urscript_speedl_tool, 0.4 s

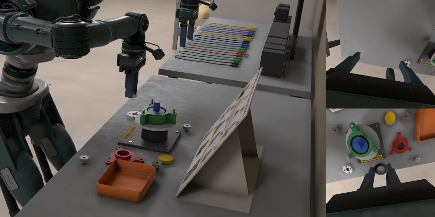R -53 547 1513, 0 100 0, -26 0 -97, 35. L 124 478 1922, 0 100 0, -27 0 -96, 110. Base. Camera 1540, 3 37 93, 100 -8 0

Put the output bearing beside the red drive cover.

speedl(in_tool([-0.145, 0.115, 0.078, 0.00, 0.00, 0.00]), a=5) # right
rq_move(198) # right
speedl(in_tool([0.000, 0.000, 0.000, 0.00, 0.00, 0.00]), a=5) # left
rq_move(0) # left
set_base([0.000, 0.000, 0.000])
